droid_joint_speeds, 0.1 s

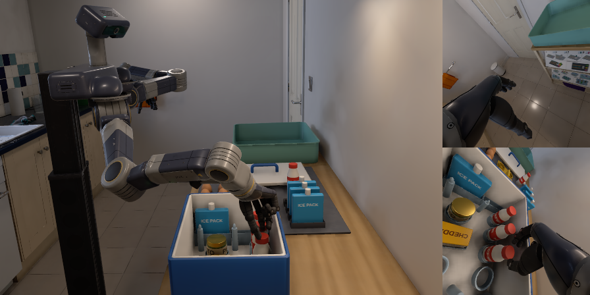R joints 77 69 -48 48 84 -92 -97, 454 -594 158, 22 -15 -96, 57 82 0, 35, tips 15 21 124, 23 72 126, 6 72 126, -10 40 66, -21 39 59. L joints 42 98 80 99 -62 -101 -90, 162 627 273, 0 0 -100, -71 -71 0, 96, tips 15 12 123, 21 -106 124, 4 -106 125, -13 -107 122, -28 -104 102. Torso joints 641. Base. Camera 236 -1447 612, 14 95 -27, 99 -16 -4

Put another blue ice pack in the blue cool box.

[0.04, 0.21, -0.10, 0.29, 0.15, 0.03, 0.81, 0.71, 0.006, 0.025, -0.005, 0.000, 0.000, 0.000, 0.000, 0.000, 0.000, 0.000, 0.000, 0.000, 0.000, 0.000, 0.000, 0.00, 0.00, 0.00, 0.00, 0.00, 0.00, 0.00, 0.00, 0.000, 0.000, 0.000, 0.000, 0.000, 0.000, 0.000, 0.000, 0.000, 0.000, 0.000, 0.000, 0.000, 0.000, 0.000, 0.001, 0.000, 0.000, 0.00]
